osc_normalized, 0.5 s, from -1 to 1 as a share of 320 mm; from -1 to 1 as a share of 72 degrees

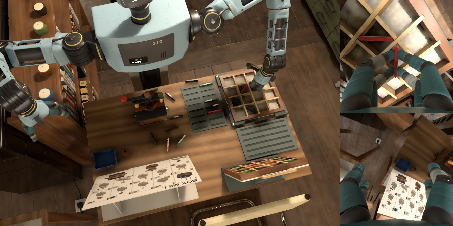R 285 -393 353, 0 0 -100, -50 87 0, 112, tips 19 -66 131, 19 66 131, -19 66 131, -19 -66 131. L 191 485 40, -4 -6 -100, -72 69 -1, 0, tips 19 8 129, 19 -8 130, -19 -9 130, -19 7 130. Base. Camera 686 -37 1232, -35 6 -93, 23 97 -2

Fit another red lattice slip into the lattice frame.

[0.000, 0.000, 0.000, 0.000, 0.000, 0.000, -1.00, 0.000, 0.000, 0.000, 0.000, 0.000, 0.000, 0.000, 0.000, 0.000, 0.000, 0.000, 0.000, -0.002, -0.006, -0.010, 0.030, -0.030, 0.000, 0.99, 0.000, 0.000, 0.000, 0.000, 0.000, 0.000, 0.000, 0.000, 0.000, 0.000, 0.000, 0.000, 0.000, 0.000, 0.000]
